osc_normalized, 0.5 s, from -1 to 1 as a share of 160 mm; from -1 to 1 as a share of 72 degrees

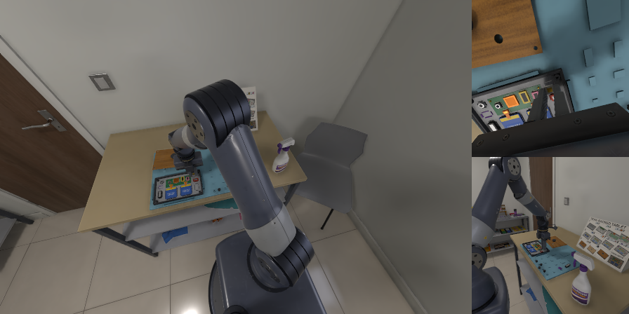R 472 222 40, 0 0 -100, -1 -100 0, 14. Base. Camera 15 135 675, 61 -16 -77, -25 -97 0

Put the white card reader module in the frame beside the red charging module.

[0.003, 0.000, -0.080, 0.000, 0.000, 0.000, 0.83, 0.000, 0.000, 0.000]
